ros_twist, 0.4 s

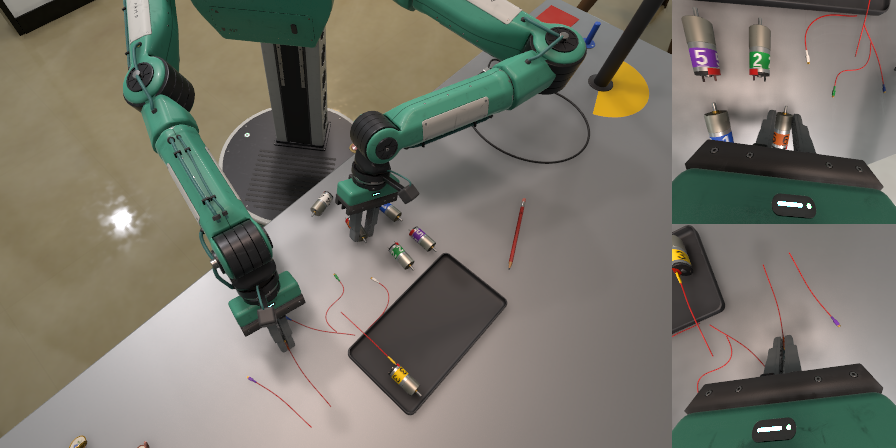R 815 183 15, 38 31 -87, 65 -76 1, 4. L 579 289 21, 37 -3 -93, 59 -77 26, 24. Camera 1028 307 814, -50 -8 -86, -15 99 0

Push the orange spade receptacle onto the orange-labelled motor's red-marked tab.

right_twist: {linear: {x: -0.030, y: 0.002, z: 0.131}, angular: {x: 0.07, y: -0.13, z: 0.29}}
right_gripper: {position: 0.000}
left_twist: {linear: {x: 0.016, y: -0.007, z: 0.106}, angular: {x: -0.07, y: 0.02, z: -0.15}}
left_gripper: {position: 0.000}
